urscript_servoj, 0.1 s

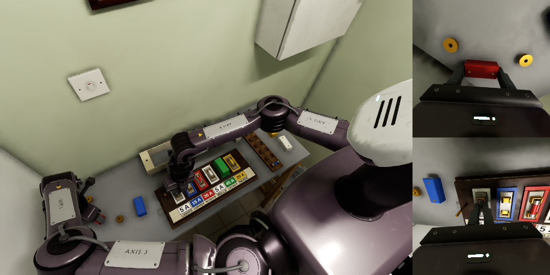R joints 81 -19 -100 61 -68 -3 -10, 405 229 910, 0 20 -98, 1 -98 -20, 9. L joints 93 61 -127 61 -60 17 -138, 489 547 873, 0 0 -100, -79 -61 0, 71. Torso joints 790. Base. Camera 83 298 1734, 48 -30 -82, -51 -86 2
servoj([1.4091, -0.3394, -1.7486, 1.0674, -1.1834, -0.0486, -0.1757]) # right
rq_move(235) # right
servoj([1.6240, 1.0572, -2.2141, 1.0615, -1.0444, 0.2946, -2.4027]) # left
rq_move(90) # left
set_torso([0.790])
set_base([0.000, 0.000, 0.0000])

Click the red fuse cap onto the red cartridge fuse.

servoj([1.4099, -0.3401, -1.7476, 1.0659, -1.1822, -0.0459, -0.1762]) # right
rq_move(255) # right
servoj([1.6255, 1.0599, -2.2131, 1.0669, -1.0446, 0.2913, -2.4006]) # left
rq_move(112) # left
